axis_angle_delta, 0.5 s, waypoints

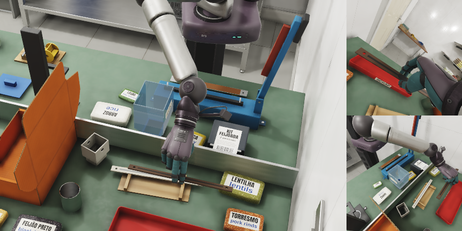R 781 -124 995, 29 -8 -95, 92 -25 30, 15, tips 15 31 124, 24 61 125, 7 61 125, -11 43 56, -22 42 51. Base. Camera 1599 -179 2055, -70 2 -71, 0 100 4

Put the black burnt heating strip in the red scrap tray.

position: 9.9 -1.5 -8.2; rotation: -0.91 -0.34 0.23 1.0; gripper: 0.1; thumb: 0.1 1.4 -0.4; index: -0.1 -0.6 -0.2; middle: -0.1 -0.8 -0.3; ring: 0.0 -0.1 0.0; little: 0.0 0.0 0.0
base: 0.0 0.0 0.0
